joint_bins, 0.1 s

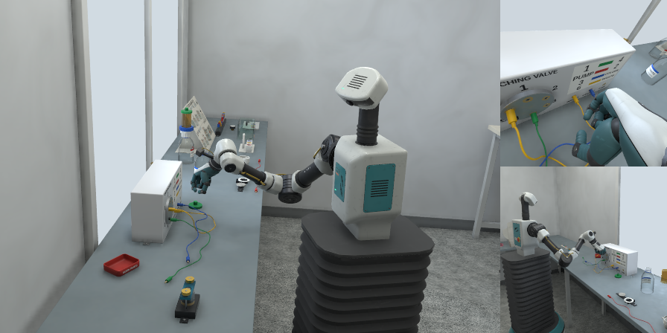R joints 18 43 113 20 -100 80, 483 -450 150, 23 22 -95, 41 -91 -12, 9, tips 18 30 107, 18 64 108, 6 43 74, -10 40 66, -22 39 59. Torso joints 318. Base. Camera 687 1400 896, -21 -93 -32, -98 20 5

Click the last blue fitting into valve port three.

130 120 131 129 131 111 24 128 128 128 128 128 128 128 128 128 128 128 128 128 128 128 128 128 128 128
